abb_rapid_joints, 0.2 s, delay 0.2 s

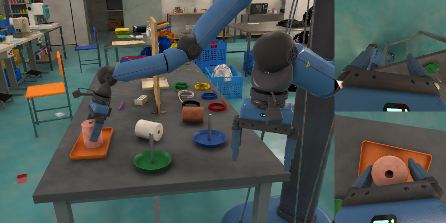R joints 32 38 43 5 -59 166, 638 -549 854, 37 -14 -92, -35 -94 0, 94. L joints -12 34 80 0 -113 -147, 612 104 998, 2 -1 -100, 35 -94 1, 94. Torso joints 739. Base. Camera 1115 325 1323, -66 -65 -38, -69 72 -3
T_ROB_R: MoveAbsJ [32.4,38.4,43.4,5.4,-59.2,166.4], vmax, fine, tool0;
T_ROB_R: g_MoveTo 94.0;
T_ROB_L: MoveAbsJ [-11.7,34.3,80.1,0.2,-113.4,-147.5], vmax, fine, tool0;
T_ROB_L: g_MoveTo 94.0;
Set_torso [739.3];
Set_base [0.0,0.0,0.0];

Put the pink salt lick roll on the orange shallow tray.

T_ROB_R: MoveAbsJ [32.7,33.8,61.4,5.0,-72.5,167.5], vmax, fine, tool0;
Set_base [0.2,0.0,0.0];
